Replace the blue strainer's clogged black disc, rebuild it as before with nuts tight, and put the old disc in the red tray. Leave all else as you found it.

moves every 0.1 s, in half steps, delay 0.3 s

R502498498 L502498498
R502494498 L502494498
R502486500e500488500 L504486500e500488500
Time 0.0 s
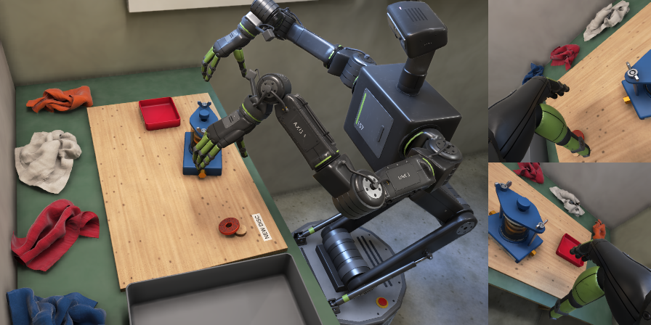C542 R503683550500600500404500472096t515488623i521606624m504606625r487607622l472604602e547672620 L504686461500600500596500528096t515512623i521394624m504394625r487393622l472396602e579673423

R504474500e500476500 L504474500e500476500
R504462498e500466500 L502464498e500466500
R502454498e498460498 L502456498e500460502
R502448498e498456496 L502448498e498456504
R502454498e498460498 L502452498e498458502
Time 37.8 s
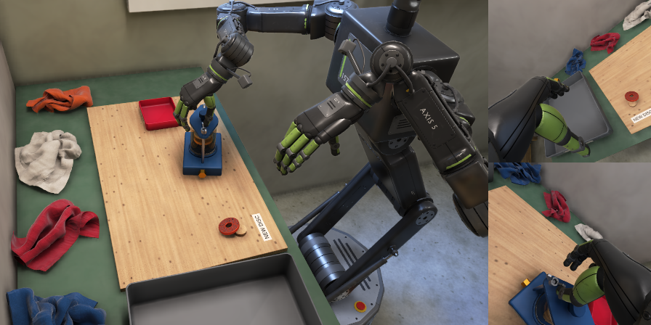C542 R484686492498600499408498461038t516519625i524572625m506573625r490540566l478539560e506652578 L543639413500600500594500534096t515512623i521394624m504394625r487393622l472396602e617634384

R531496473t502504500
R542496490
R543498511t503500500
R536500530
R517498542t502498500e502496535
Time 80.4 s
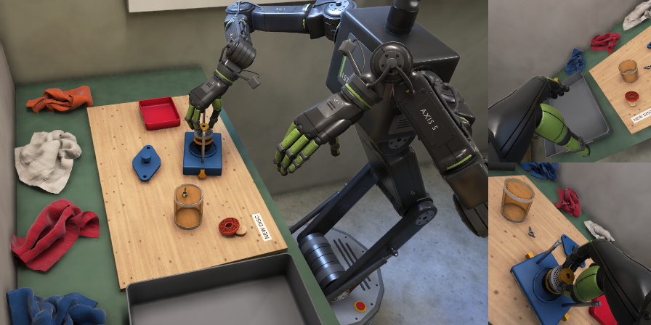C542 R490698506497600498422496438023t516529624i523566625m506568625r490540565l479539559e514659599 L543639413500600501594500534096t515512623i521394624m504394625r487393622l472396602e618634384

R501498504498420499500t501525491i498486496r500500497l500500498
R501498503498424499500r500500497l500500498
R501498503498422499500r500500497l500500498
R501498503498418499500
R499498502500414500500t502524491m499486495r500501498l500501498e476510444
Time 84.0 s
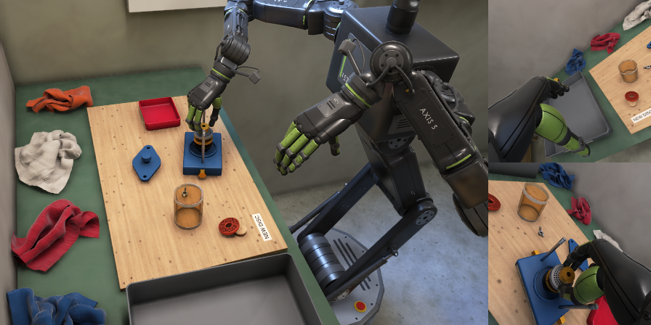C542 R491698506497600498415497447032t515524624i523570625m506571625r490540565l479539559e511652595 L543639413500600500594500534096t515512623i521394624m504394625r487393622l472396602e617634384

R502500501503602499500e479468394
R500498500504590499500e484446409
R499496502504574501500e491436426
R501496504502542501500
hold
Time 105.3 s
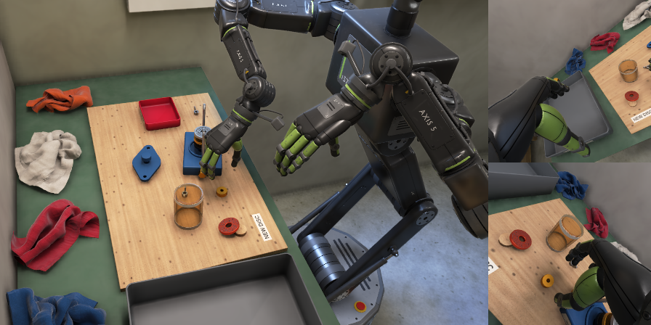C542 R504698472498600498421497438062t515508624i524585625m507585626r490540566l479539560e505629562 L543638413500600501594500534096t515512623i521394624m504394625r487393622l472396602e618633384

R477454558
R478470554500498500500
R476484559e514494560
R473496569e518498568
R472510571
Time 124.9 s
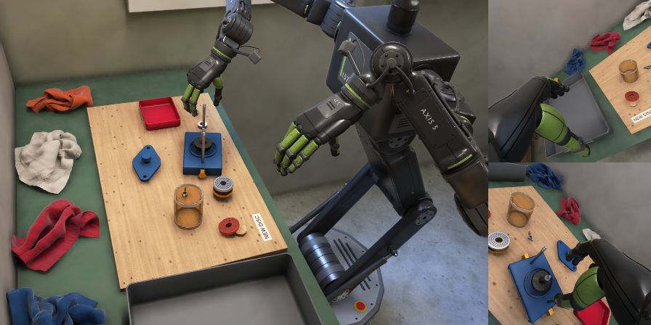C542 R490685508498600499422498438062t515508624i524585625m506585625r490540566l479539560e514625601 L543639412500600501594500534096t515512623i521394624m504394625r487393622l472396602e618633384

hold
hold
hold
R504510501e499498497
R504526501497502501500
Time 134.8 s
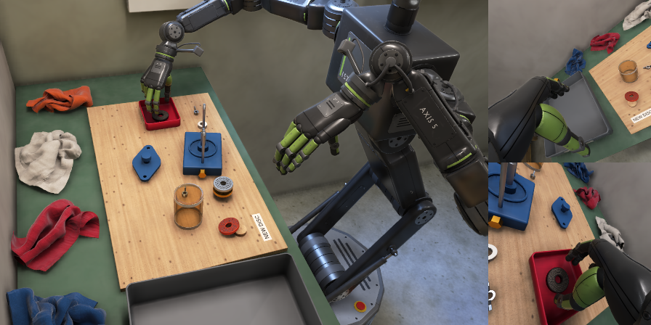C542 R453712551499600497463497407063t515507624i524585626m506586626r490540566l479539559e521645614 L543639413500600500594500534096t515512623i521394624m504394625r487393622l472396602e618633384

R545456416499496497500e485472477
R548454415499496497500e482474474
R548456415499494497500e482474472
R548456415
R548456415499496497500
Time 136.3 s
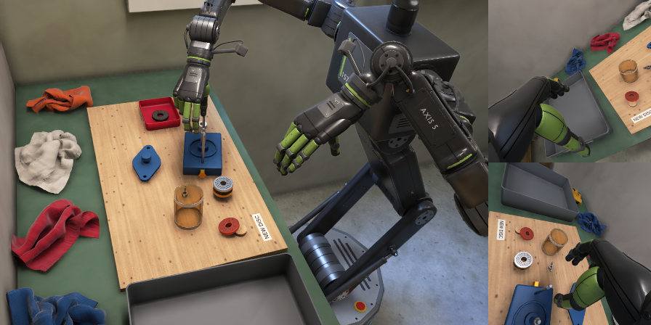C542 R488679485505600495473497404063t515508624i524585626m506586626r490540566l479539559e508623586 L543639413500600500594500534096t515512623i521394624m504394625r487393622l472396602e618633384

R547540419497496497500e495516415
R544546420496496499500e499522415
R544548420498496499500e504528414
R545548423498496499500e509530418
R544550427496496499500e512536419
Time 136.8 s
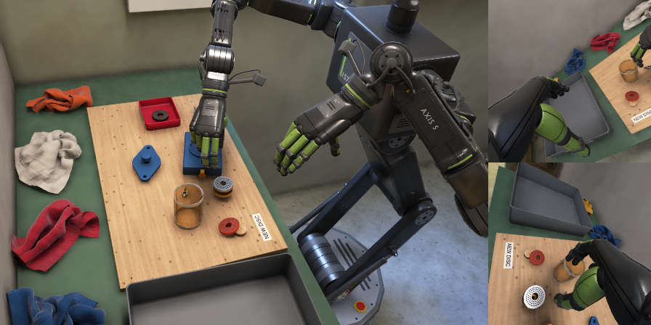C542 R501686460508599494477496403063t515508624i524585626m506586626r490540566l479539559e506623563 L543639412500600500594500534096t515512623i521394624m504394625r487393622l472396602e618633384

R535552438e514538433
R525556456498498499500e514540445
R514558480e510536467
R506558496
R501546503
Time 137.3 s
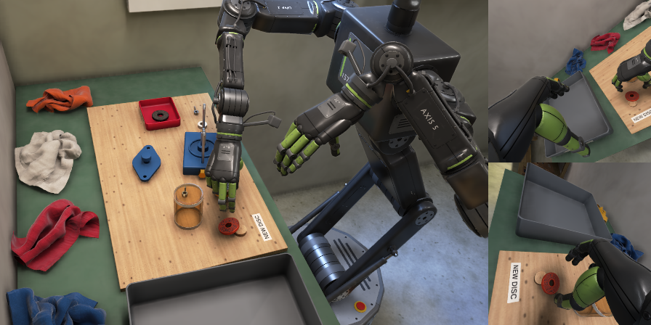C542 R512703439510599494481496402063t515508624i524585626m506586626r490540566l479539559e509634539 L543639412500600501594500534096t515512623i521394624m504394625r487393622l472396602e618633384

R501528503
R502514505
hold
R501496503
hold
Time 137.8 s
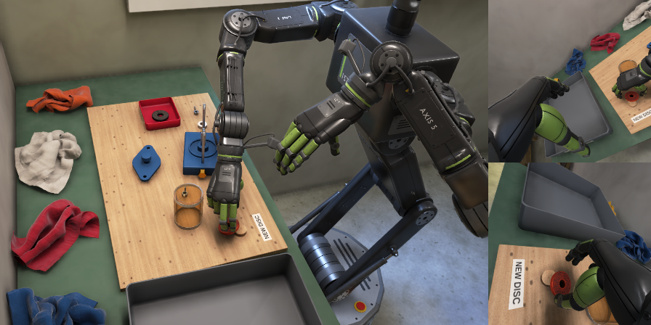C542 R512714438510599493481495402063t515508624i524585626m506586626r490540566l479539559e510640536 L543639413500600500594500534096t515512623i521394624m504394625r487393622l472396602e617633384

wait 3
R502496505
hold
R501498504
hold
hold
R499506504500496500500
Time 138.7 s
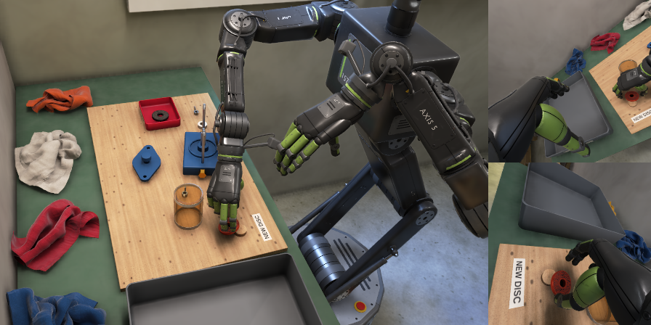C542 R512713438510599493481495402063t515508624i524585626m506586626r490540566l479539559e510640537 L543639413500600501594500534096t515512623i521394624m504394625r487393622l472396602e617634384

R494516504502494501500
R494528506501494503500
R496534505499494502500
R499530504
R501518503
hold
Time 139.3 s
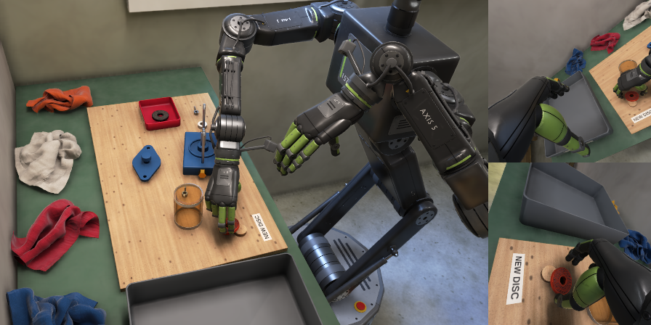C542 R511717439509599495484496401063t515508624i524585626m506586626r490540566l479539559e510644537 L543639413500600501594500534096t515512623i521394624m504394625r487393622l472396602e617634384

R501500503
hold
hold
Rt500505500i500496500m500495500
hold
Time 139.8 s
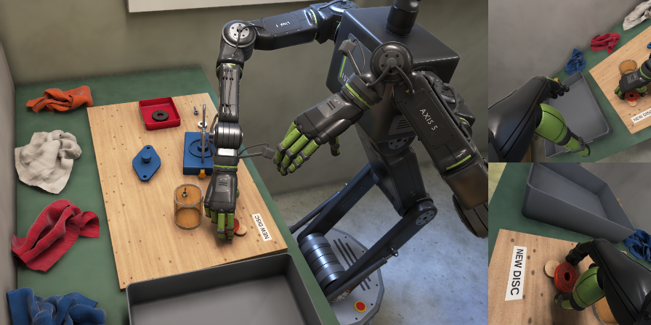C542 R511722439509599494486496401063t515508624i524585626m506586626r490540566l479539559e510648536 L543639413500600501594500534096t515512623i521394624m504394625r487393622l472396602e617634384

Rt500505500i500496500m500495500
Rt500504500i500495500m500495500
Rt500504500i500495500m500495500
Rt500504500i500495500m500494500
Rt500499500i500494500m500500499
Ri500499500m500499499
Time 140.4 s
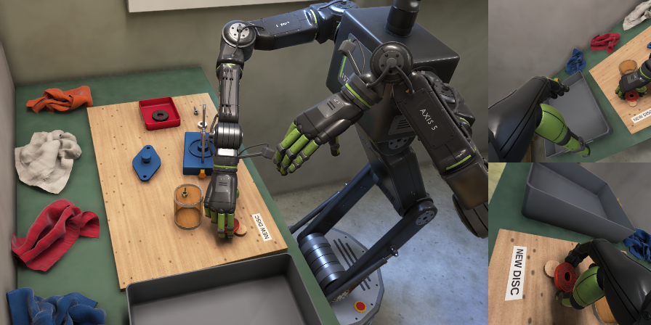C542 R511722439509599494486496401052t515513624i524580626m506580626r490540566l479539559e510648536 L543639413500600501594500534096t515512623i521394624m504394625r487393622l472396602e617634384

Rt500506499i499498499m500497499
Rt501514499i499496499m500494499r500500497l500500498
R501496503t501517498i499494499m500492499l501500497
R501488503t501515498m500492498r500500497
R501476503t501515498i500492499m500491498r500500497l501501497e500480500
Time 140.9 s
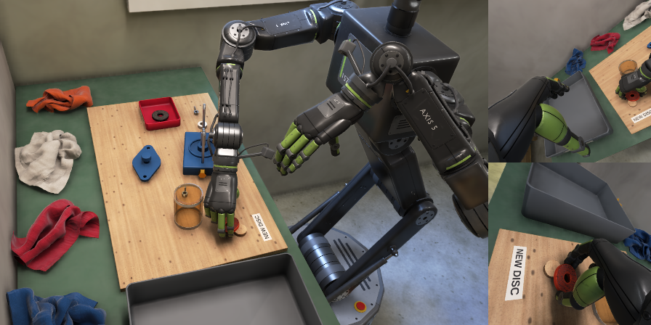C542 R511722439509599494486496401048t515514624i524576625m506577625r490540565l479539559e510648536 L543639413500600501594500534096t515512623i521394624m504394625r487393622l472396602e617634384

R501456503r500500497
R503438503r500500497l500500498
R503430503i499493499r500500497l500500498
R500422506502500501500
R496428524503508503500r500501498l500501498e496442518
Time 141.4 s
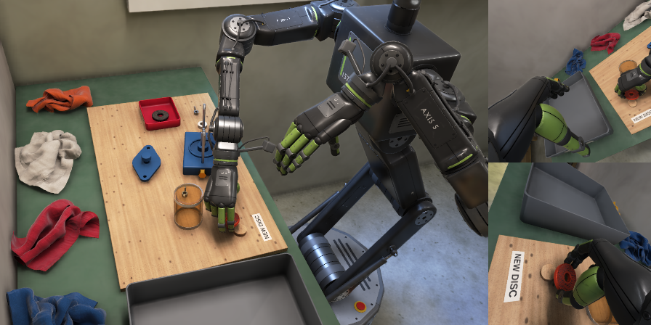C542 R511714439509599494486496401046t515515624i524576625m506577625r490540560l479540555e509642537 L543639412500600501594500534096t515512623i521394624m504394625r487393622l472396602e618633384

R489436543503516503500e495432532
R482444562504522506500
R480448573505526508500t500515498r499501499l500501499
R481454576507530509500
R481460576508530507500
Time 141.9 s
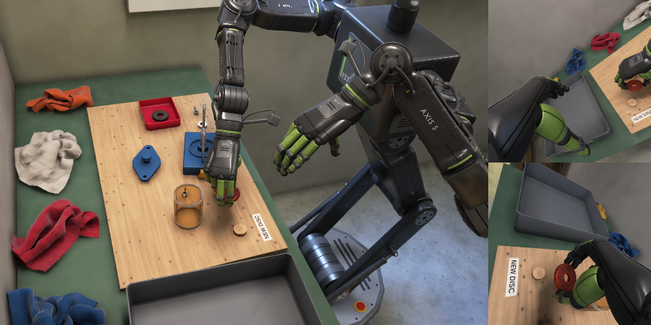C542 R508696447506600496476498403046t515515624i524576625m506577625r491541558l479541552e508625545 L543639412500600501594500534096t515512623i521394624m504394625r487393622l472396602e618633384

R478462577507532509500r500501499e509448550
R477462581509532510500
R478462577509532510500
R479466575507532509500
R479474575507530509500e513470539
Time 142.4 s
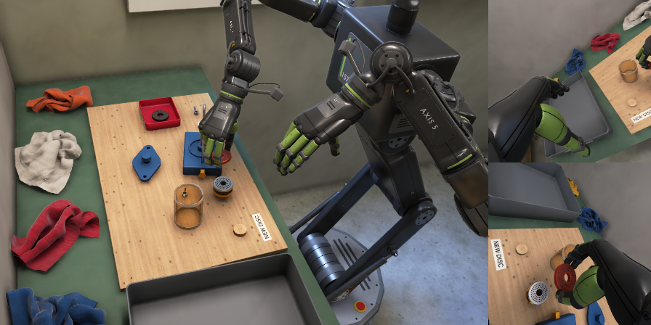C542 R502685468497600502449500414046t515515624i524576625m506577625r490542556l478542551e510610560 L543639413500600501594500534096t515512623i521394624m504394625r487393622l472396602e618633384

R479480575508528507500e513474539
R479486569506526506500e510482536
R481492563506524506500e508488531
R482496566505524508500e509490527
R482500566505524508500e509492529
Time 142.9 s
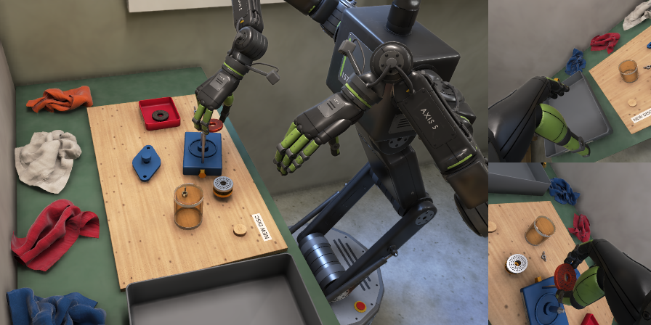C542 R495679488491599510427500432046t515515624i524576625m506577625r490542556l478542551e513603572 L543639413500600501594500534096t515512623i521394624m504394625r487393622l472396602e618633384

R487514553506520506500
R491528537505514504500
R493548525504510501500
R496560516501506503500
R501552509
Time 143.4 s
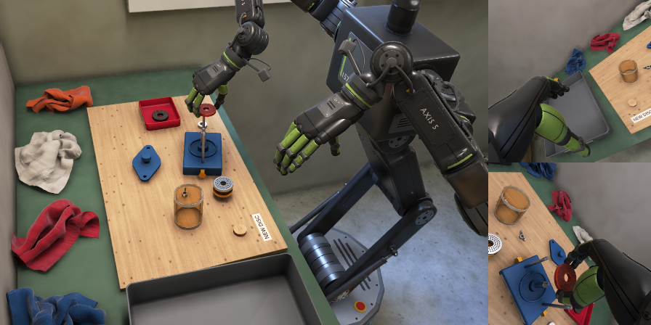C542 R491681502487598516416498446046t515515624i524576625m506577625r490542556l478542551e515602578 L543639413500600500594500534096t515512623i521394624m504394625r487393622l472396602e618633384

R502532505
R503514503e496504492
hold
hold
R501498503
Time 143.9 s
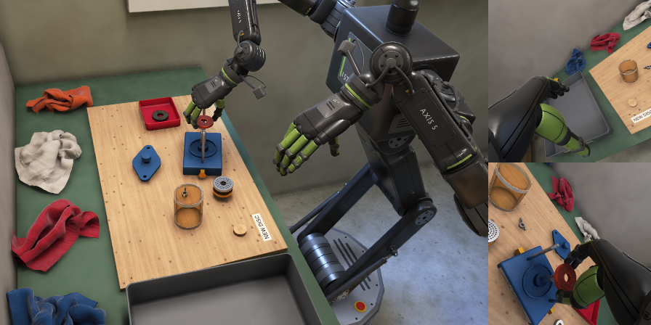C542 R490693505487598518414498450046t515515624i524576625m506577625r490542556l478542551e511609576 L543639413500600501594500534096t515512623i521394624m504394625r487393622l472396602e618633384

R501500503
R500508500
R499518496502502501500
R499524496e488530487
R500526500502500501500e487538502
R501526504e489534502
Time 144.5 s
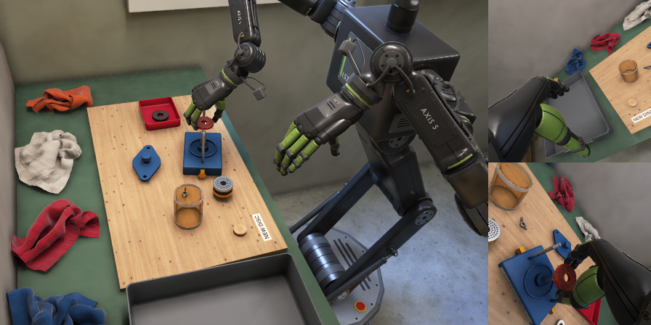C542 R490695505487598518414498450046t515515624i524576625m506577625r490542556l478542551e510610574 L543639413500600501594500534096t515512623i521394624m504394625r487393622l472396602e618633384

R501524503e492522497
R501526503e494520494
R503532503e493522491
R502534501e492522493
R502536501e493526491
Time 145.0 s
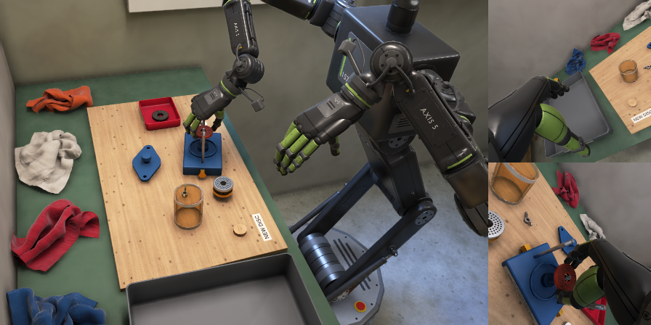C542 R490702504487597519413498450046t515515624i524575625m506577625r490542556l478542551e507618573 L543639413500600500594500534096t515512623i521394624m504394625r487393622l472396602e618633384

R501528503e494524500
R501516503e496524501
R501506503498500499500
hold
hold
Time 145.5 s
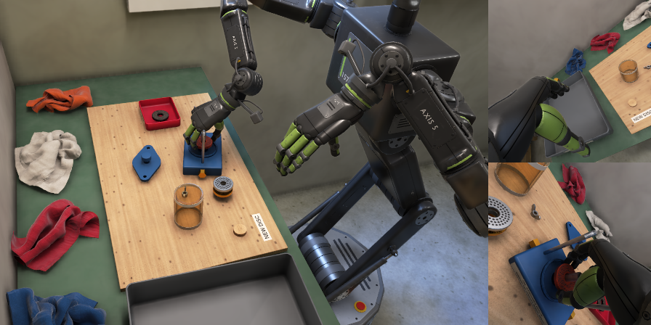C542 R490711504487597519413498450046t515515624i524575625m506577625r490542556l478542551e506625572 L543639412500600501594500534096t515512623i521394624m504394625r487393622l472396602e618633384

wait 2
Rt501512498i499495499m500493498r500501499
Rt500504500i500498500m500498500r500501500
Rt500499500i500501500m500501500r500499500
Rt500497500i500503500m500503500r500499500
Rt500496500i500505500m500505500
Rt500493500i500509500m500508500r500500503l500499501
Rt500496500i500507500m500506500r500499504l500498505
Rr500499508l500499504
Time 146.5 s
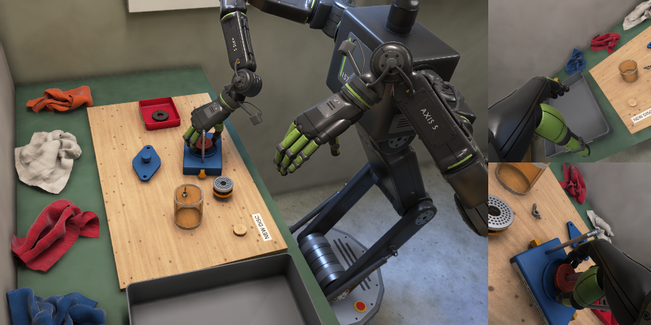C542 R490712504487597519413498450051t515512624i524578625m506579625r490542556l478542551e506625572 L543639413500600501594500534096t515512623i521394624m504394625r487393622l472396602e618633384

Rt500501500
Rl500500502
Rr500500502
hold
Rr500500501l501500502
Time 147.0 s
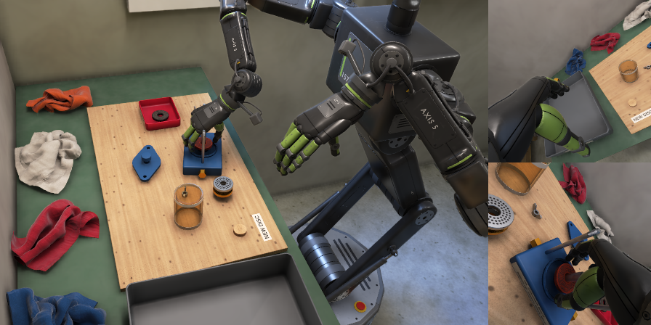C542 R490712504487597519413498450063t514508624i524585625m506585625r490540564l478540556e506625572 L543639413500600501594500534096t515512623i521394624m504394625r487393622l472396602e618633384

R501496503
R501488503
R501474503l500500501
R501450503l500499501
R501430503
R501416503e516448514
R502410507e520442520
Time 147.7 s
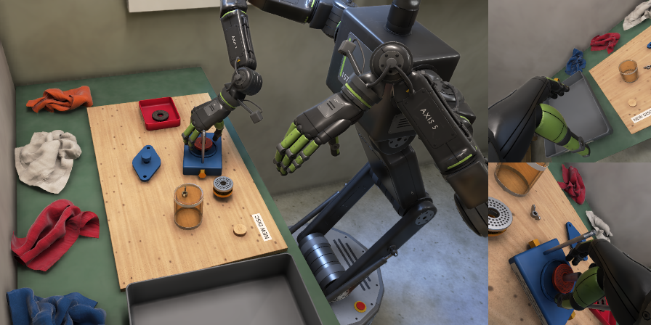C542 R490708504487597519413498450062t514508624i524585625m506585625r490540566l479540559e507622574 L543639413500600501594500534096t515512623i521394624m504394625r487393622l472396602e618633384

R500412523498498499500e526450546
R498418542495496496500
R497440554492494493500
R496462564491494495500
R495482577489492494500
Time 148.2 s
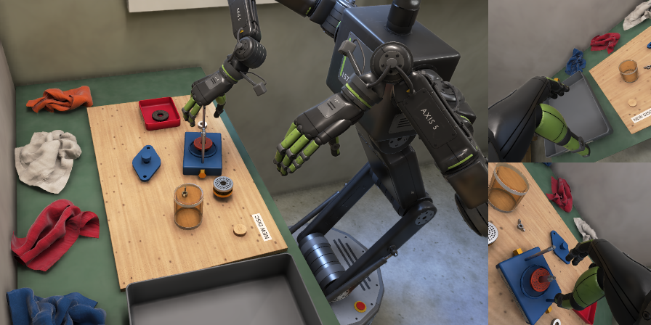C542 R490686507487598517414498449062t514508624i524585625m506585625r490540566l479539559e513609585 L543639412500600501594500534096t515512623i521394624m504394625r487393622l472396602e618633384

R494498585488492491500e549536611
R496518582488492491500e550548601
R498538570490492492500e544562584
R498564557492494493500e533568561
R498584546493496495500e525560541
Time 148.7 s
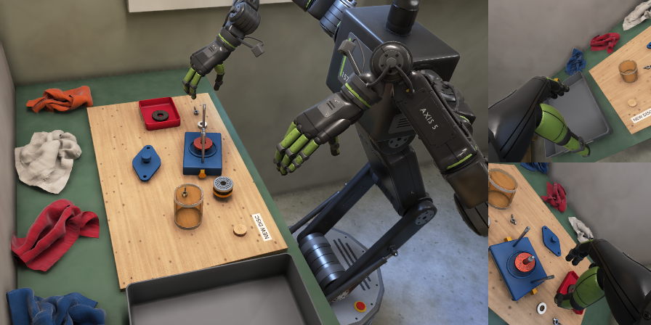C542 R489679526493600507418498443062t514508624i524585625m506585625r490540566l479539559e525616614 L543639413500600501594500534096t515512623i521394624m504394625r487393622l472396602e618633384

R499592538493496495500e521560531
R500592534494496498500
R501582526496498499500
R501572515
R502550505
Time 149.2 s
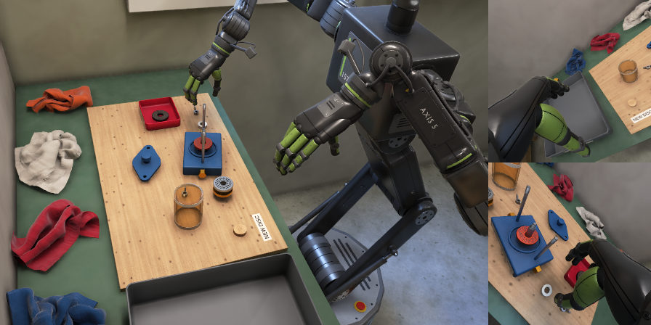C542 R488700540498600499421498439062t514508624i524585625m506585625r490540566l479539559e532633626 L543639413500600500594500534096t515512623i521394624m504394625r487393622l472396602e618633384

R502530501
R503512499
hold
hold
hold
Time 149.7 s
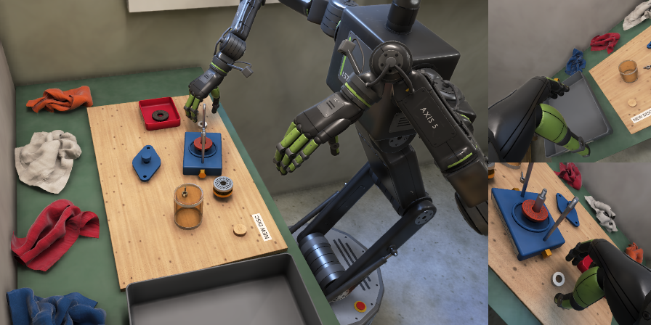C542 R488715542499600498421498439062t514508624i524585625m506585625r490540566l479539559e531637625 L543639413500600500594500534096t515512623i521394624m504394625r487393622l472396602e618633384

hold
hold
R500498500
hold
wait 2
R502508501t501512500i500488500m500488500
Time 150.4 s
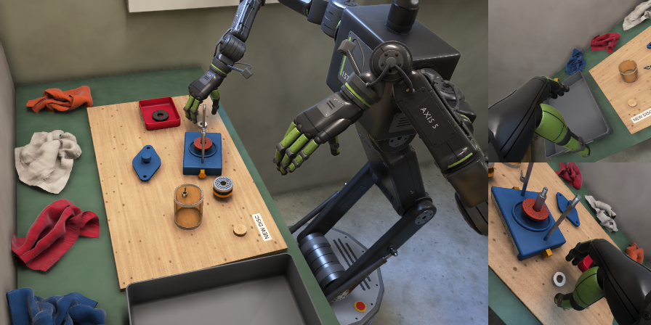C542 R488715542499600498421498439062t514508624i524585625m506585625r490540566l479539559e531637625 L543639413500600500594500534096t515512623i521394624m504394625r487393622l472396602e618633384

R500518500
R500524500499498502500t500502500i500499500m500499500
R500528500t500511498i499495499m500495498r500500499l500500499
R502524501t500501500i500498500m500498500r500499500l501500500
R502516501t501512498i499491499m500491498r500500498l500500499
R502508501t500498501i500499501m500499501r500500501l500500501
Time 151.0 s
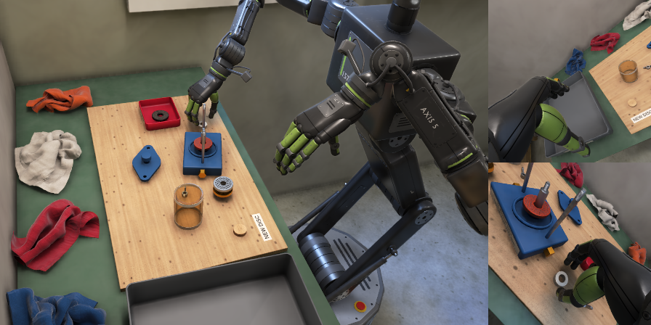C542 R488720542498600498422497438046t515517625i524578626m506578626r490540566l479539559e529640624 L543639413500600500594500534096t515512623i521394624m504394625r487393622l472396602e618633384

Ri500501500
hold
hold
Rt500506500i500495500m500495500
Ri500496500
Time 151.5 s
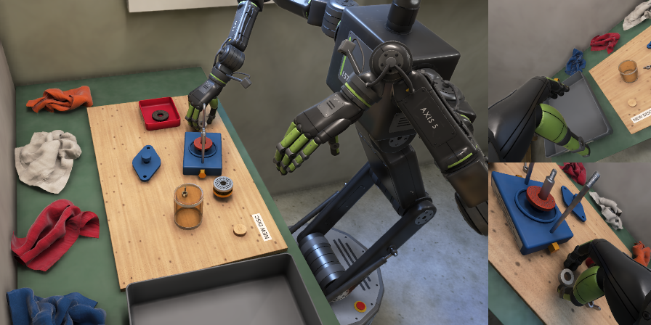C542 R488723542498600498422497438037t515521625i523573625m506573625r490540566l478539560e529641623 L543639413500600500594500534096t515512623i521394624m504394625r487393622l472396602e618633384

Rt500506500i500496500m500495500
Rt500505500i500495500m500495500
Rt500505500m500495500
Rt500501499i500496500m500499499
Ri500495500m500500499
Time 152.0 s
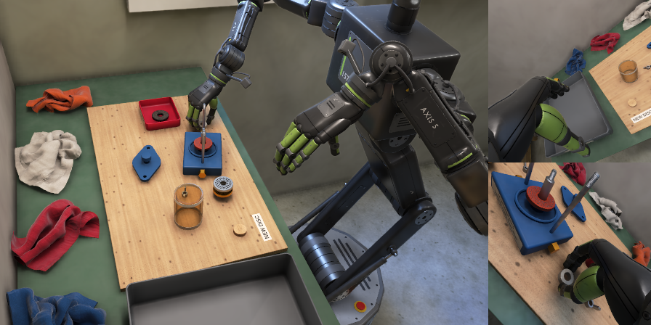C542 R488723542498600498422497438026t515527625i524568625m506567626r490540566l478539560e529641623 L543639413500600500594500534096t515512623i521394624m504394625r487393622l472396602e618633384

Ri500495500
Rt500505500i500500499m500498500
Rt501510498i499499499m500496499r500500498l501500498
Rt501509498r500500497
Rt501508498i499497499m500496499l501500497
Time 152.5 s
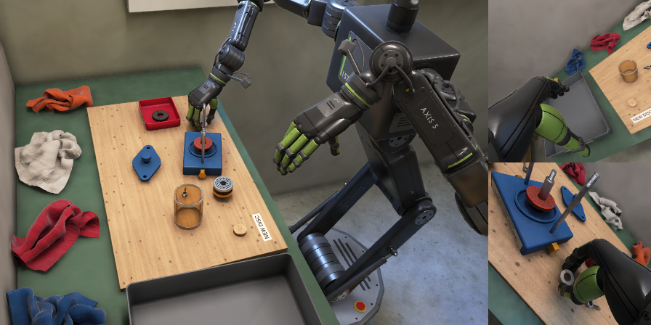C542 R488723542498600498422497438024t515526624i524563626m506567625r490540566l478539560e529641623 L543639413500600500594500534096t515512623i521394624m504394625r487393622l472396602e618633384

R502492501t500508498i500496499m500495498r500500497l501500497
R502484501r500500497
R502468501r500500497l500500497
R502450501r500500497
R502430494t500509498i499496499l500500498
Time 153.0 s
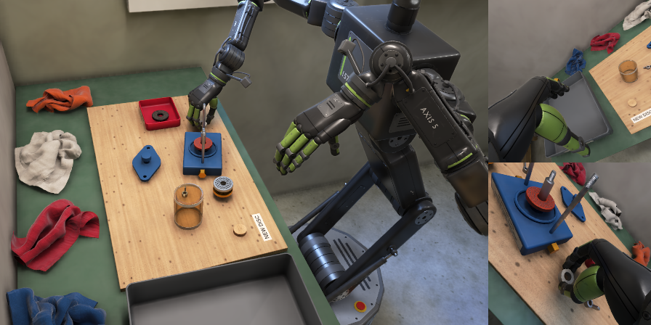C542 R488722542498600498422497438022t516529624i524565625m506566625r490540562l479539556e529640623 L543639413500600500594500534096t515512623i521394624m504394625r487393622l472396602e618633384

R503412486r500501497l500501498
R504402478m500495498
R505400470
R503402467t500510497m499494498r499501499l500501499
R503410469r499501499
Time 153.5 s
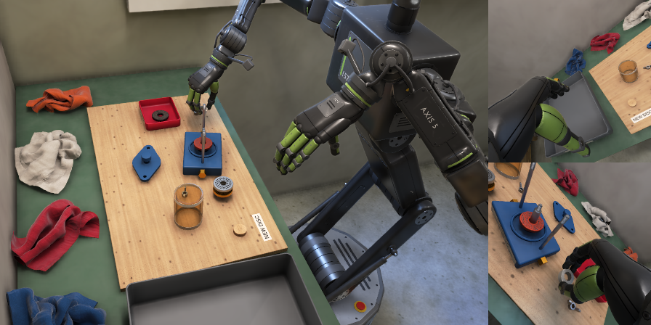C542 R488705540498600498421497438022t515529624i524564625m507566625r491540558l479540553e532636626 L543639413500600500594500534096t515512623i521394624m504394625r487393622l472396602e618633384

R505426470t501511497i499495499l500501499
R505452468m500494498r500501499l500501499
R505476457e470472459
R506492438r500502499
R507504422
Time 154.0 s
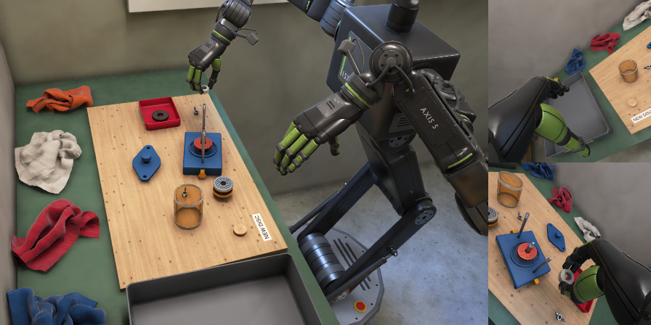C542 R489681530498600498422497438021t516529624i523564625m506566625r490542557l478541551e527627621 L543639413500600500594500534096t515512623i521394624m504394625r487393622l472396602e618633384

R508514414t500511497
R508526424500498500500
R507544447
R505548468e477516458
R504536484
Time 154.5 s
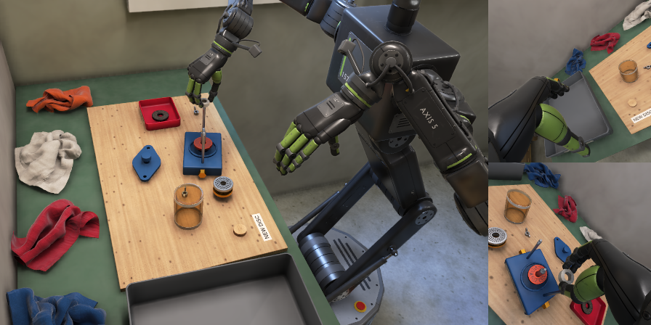C542 R490684510498600499422498438021t515529624i523564625m506566625r490543556l478542551e515623602 L543639413500600500594500534096t515512623i521394624m504394625r487393622l472396602e618633384

R504520495
hold
hold
R501498503
hold
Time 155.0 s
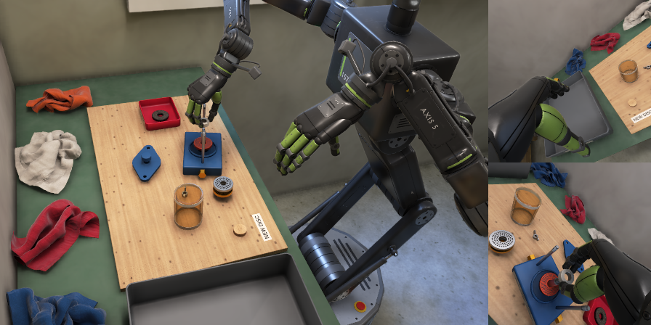C542 R490692505498600498422498437021t515529624i523564625m506566625r490543556l478542551e511626596 L543639413500600500594500534096t515512623i521394624m504394625r487393622l472396602e618633384

hold
hold
R501500504
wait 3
R502506501497500501500
R504516501497500503500
R503524503
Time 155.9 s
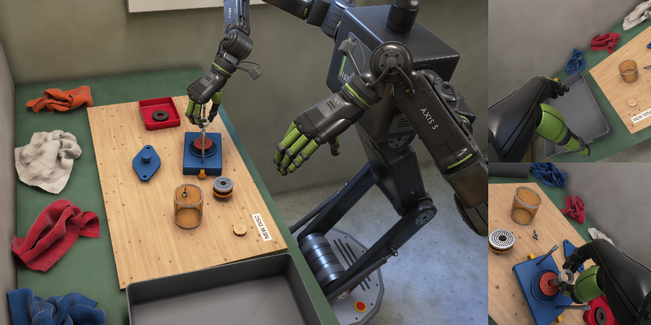C542 R490692505498600498422498437021t515529624i523564625m506566625r490543556l478542551e511626596 L543639413500600500594500534096t515512623i521394624m504394625r487393622l472396602e618633384

R501524503497500501500
R501524503
R501524503
R501524503
R502526501
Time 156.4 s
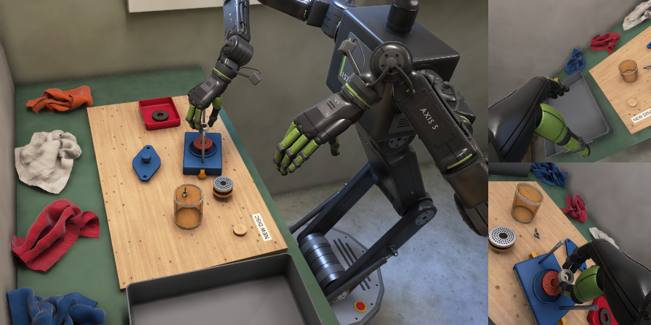C542 R490698505497600496422495437021t515529624i523564625m506566625r490543556l478542551e511631596 L543639413500600500594500534096t515512623i521394624m504394625r487393622l472396602e618633384

R502528501e496512494
R501530503e496512492
R502524501
R502516501
hold
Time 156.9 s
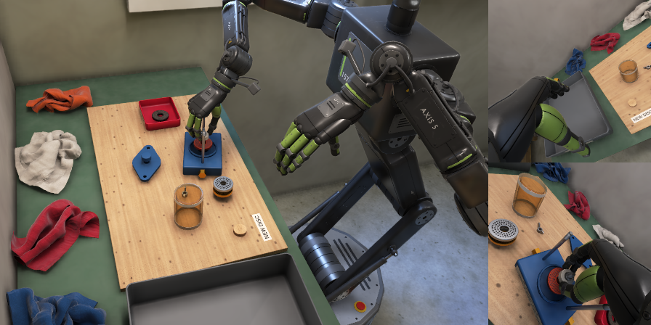C542 R490706505497600496422495437021t515529624i523564625m506566625r490543556l478542551e510634595 L543639413500600500594500534096t515512623i521394624m504394625r487393622l472396602e618633384

hold
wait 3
R502498501
Rt500510498m500493498
hold
hold
